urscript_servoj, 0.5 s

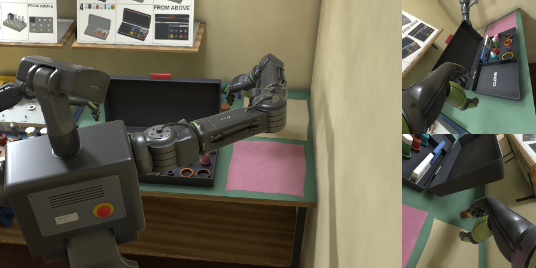R joints 86 84 -92 64 129 -64 -87, 452 -586 930, 19 -12 -97, 61 79 2, 55, tips 15 12 124, 21 82 126, 4 82 126, -12 82 122, -28 84 109. L joints 87 31 -84 101 97 -48 -12, 450 -45 991, 2 -17 -98, -19 97 -17, 55, tips 15 -12 124, 21 -82 125, 4 -82 126, -13 -82 122, -28 -85 109. Torso joints 400. Base. Camera -879 -81 1953, 75 -20 -63, -29 -96 -4
servoj([1.4926, 1.4630, -1.6033, 1.1150, 2.2447, -1.1192, -1.5140]) # right
rq_move(109) # right
set_thumb([0.015, 0.012, 0.124]) # right
set_index([0.021, 0.082, 0.126]) # right
set_middle([0.004, 0.082, 0.126]) # right
set_ring([-0.012, 0.082, 0.122]) # right
set_little([-0.028, 0.084, 0.109]) # right
servoj([1.5124, 0.5347, -1.4737, 1.7700, 1.6930, -0.8358, -0.2017]) # left
rq_move(108) # left
set_thumb([0.015, -0.012, 0.124]) # left
set_index([0.021, -0.082, 0.125]) # left
set_middle([0.004, -0.082, 0.126]) # left
set_ring([-0.013, -0.082, 0.122]) # left
set_little([-0.028, -0.085, 0.109]) # left
set_torso([0.400])
set_base([0.000, 0.000, 0.0000])

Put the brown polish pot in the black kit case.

servoj([1.4673, 1.2136, -1.6648, 0.8554, 2.3598, -1.0846, -1.7499]) # right
rq_move(110) # right
set_index([0.021, 0.081, 0.126]) # right
set_middle([0.004, 0.081, 0.126]) # right
servoj([1.5138, 0.5348, -1.4741, 1.7730, 1.6914, -0.8355, -0.1980]) # left
set_index([0.021, -0.081, 0.125]) # left
set_middle([0.004, -0.081, 0.126]) # left
set_little([-0.027, -0.085, 0.109]) # left
set_base([0.000, 0.000, 0.0003])
